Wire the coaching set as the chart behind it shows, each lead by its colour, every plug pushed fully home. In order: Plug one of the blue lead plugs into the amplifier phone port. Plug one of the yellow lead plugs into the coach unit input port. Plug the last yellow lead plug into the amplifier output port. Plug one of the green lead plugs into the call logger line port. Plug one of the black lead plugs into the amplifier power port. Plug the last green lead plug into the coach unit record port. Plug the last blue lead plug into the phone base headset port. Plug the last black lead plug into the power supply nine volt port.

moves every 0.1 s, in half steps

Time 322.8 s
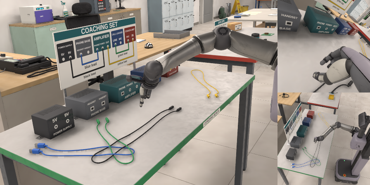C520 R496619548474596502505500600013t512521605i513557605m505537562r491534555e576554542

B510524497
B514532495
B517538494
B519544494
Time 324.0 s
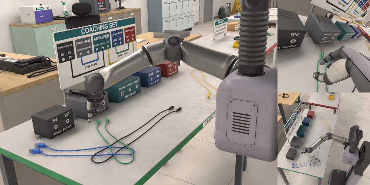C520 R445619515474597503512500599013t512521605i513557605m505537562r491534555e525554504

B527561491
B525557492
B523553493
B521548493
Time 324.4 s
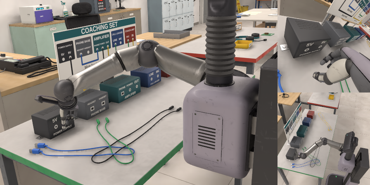C520 R424619502474597504514500599013t512521605i513557605m505537562r491534555e504554490

B519543494
B515536495
B512529496
B509521497
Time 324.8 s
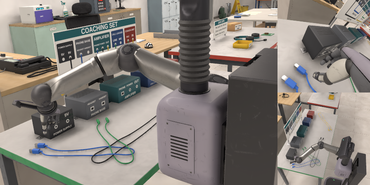C520 R410619495474597505516500599013t512521605i513557605m505537562r491534555e490554481

B506513498
hold
hold
hold
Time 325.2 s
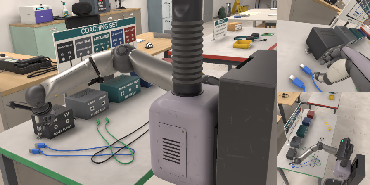C520 R408619494474597505516500599013t512521605i513557605m505537562r491534555e487554479

hold
hold
hold
hold
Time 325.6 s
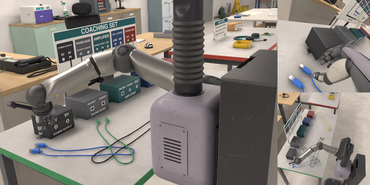C520 R408619494474597504516500599013t512521605i513557605m505537562r491534555e487554479

hold
R499506499
R496516501
R493534504
R490548504
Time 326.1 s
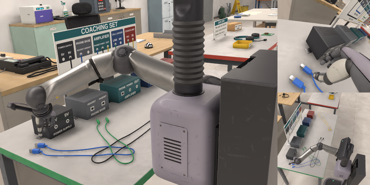C520 R407621494474597504516500599013t512521605i513557605m505537562r491534555e487556479

R489556505500502500500
R490554504
R494542503
R497528500500500500500
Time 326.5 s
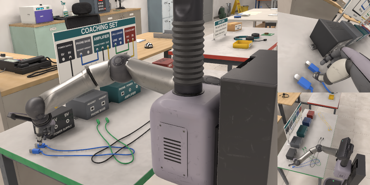C520 R405630495474597505517500599013t512521605i513557605m505537562r491534555e484562477

R500514500
hold
hold
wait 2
R500502497
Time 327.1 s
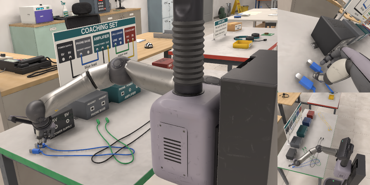C520 R405632495475597504517500599013t512521605i513557605m505537562r491534555e483563477

R500504497
R501506499
R501506499
R501508499
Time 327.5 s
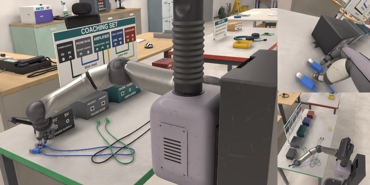C520 R405633495475597504517500599013t512521605i513557605m505537562r491534555e483564477

R501508499
R500508497
R501508499
R501508499
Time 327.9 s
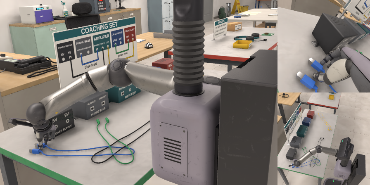C520 R405634495474597504517500599013t512522605i513557605m505537562r491534555e483565477

R501498499
hold
hold
hold
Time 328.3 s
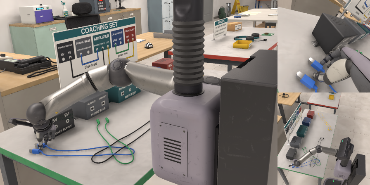C520 R405634495475597504517500599013t513521605i513557605m505537562r491534555e483565477

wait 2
Rt500506500i500497501
hold
Rt500506500i500496500
Rt500505500i500493500
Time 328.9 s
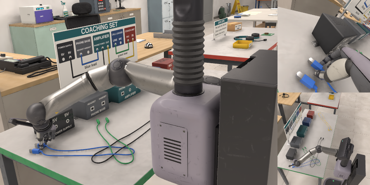C520 R405634495475597504517500599006t513527605i513554606m505537562r491534555e483565477

Rt500505500i501493500
Rt500505500i501493500
Rt500502499i501496499
Rt500509497i501490496m500500499r500500499
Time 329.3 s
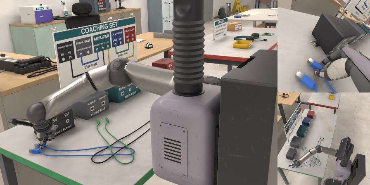C520 R405634495475597504517500599002t513529605i513550606m505537562r491534555e483565477

Rt501515494i502484493m500500497r500500497
Rt502518493i503483493
Rt502518493m500500497
Rm500500497r500500498
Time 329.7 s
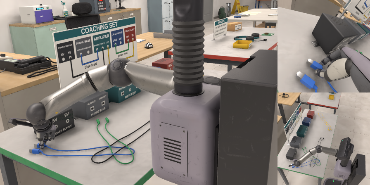C520 R405634495475597504517500599000t513530604i515549606m505537559r492534553e483565477

Ri502483493r500500498
hold
Rt503516494m500500497r500500498
R501500499
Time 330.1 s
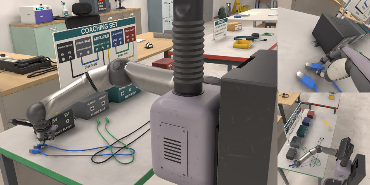C520 R405634495475597504517500599000t510531604i518548606m505537556r492534550e483565477

R501502499t506516494i498483492r500501498
Rt507516494m500501498r500501498
hold
hold
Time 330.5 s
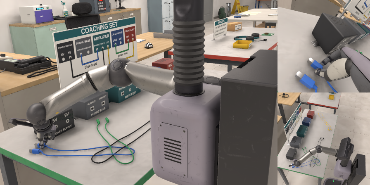C520 R406634495474597504517500599001t514530604i513549605m505538553r492535548e483565477

Ri503483493m499497499r500501499
Ri502487495
Rt501517493
Rm500498501
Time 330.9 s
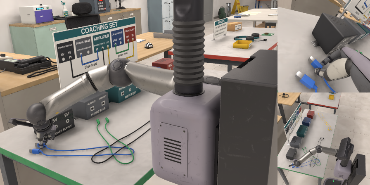C520 R406634495474597505517500599000t516530604i513549605m504535553r491536547e483565477

Rt500516494
hold
hold
hold
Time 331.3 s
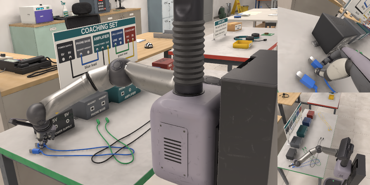C520 R405634495474597505517500599000t515531604i513550606m505533554r491536547e483565477

hold
R501496499
R506488497
R521470493
R541452488
R571434482499500501500
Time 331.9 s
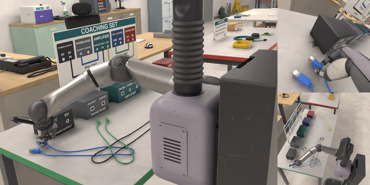C520 R408631495474597504517500599000t515531604i513550606m505533554r491536547e485561479

R588428476496502501500
R588432474483504502500
R573442475469510505500
R547462477449516510500
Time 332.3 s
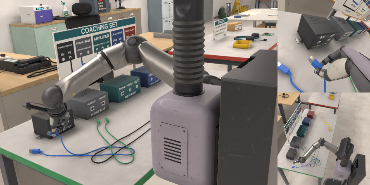C520 R421620491473596498518507598000t515531604i513550606m505533554r491536547e496548487

R522478482432520515500
R502492484420524521500
R492500486413526525500
R488504484412526529500
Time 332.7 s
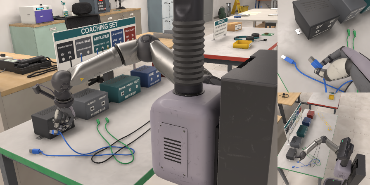C520 R423618487461585464527548584000t515531604i513550606m505533554r491536547e506552497

R488506484412528535500
R488506481413528539500
R488508481416528542500
R489508480421526542500
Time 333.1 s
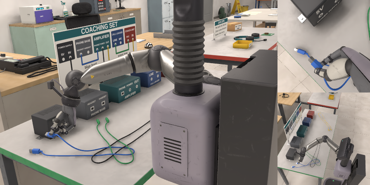C520 R420618483439549438523586545000t515531604i513550606m505533554r491536547e516563505

R491508481430524539500
R492506486446520533500
R495504489463514525500
R496502493478508515500
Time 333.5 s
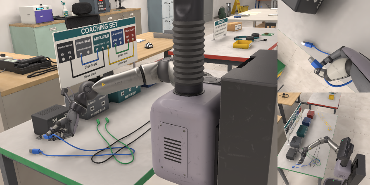C520 R418618481425513435508599511000t515531604i513550606m505533554r491536547e523575509

hold
hold
hold
hold
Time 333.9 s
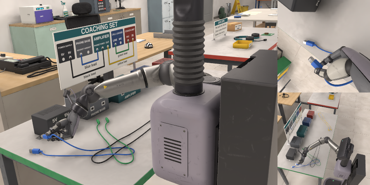C520 R418618480424508436505600507000t515531604i513550606m505533554r491536547e524577509

hold
hold
R500500497
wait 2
B500498500
B500493500
B500485500
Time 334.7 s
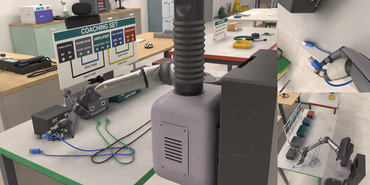C520 R419618481424508436505600507000t515531604i513550606m505533554r491536547e525577510

B500476500
B499468500
B499461501
B499455501
